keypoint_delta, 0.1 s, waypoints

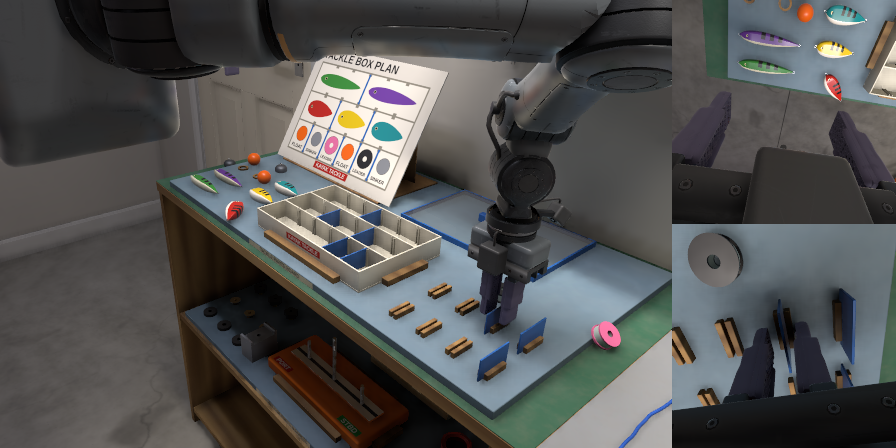R 236 463 657, 0 100 0, 63 0 -77, 22. L -238 221 1166, 0 100 0, 62 0 -78, 94. Base. Camera 510, 0 45 89, 100 -1 0

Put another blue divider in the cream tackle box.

R500504500514500483486500517 L500500500 B500500500
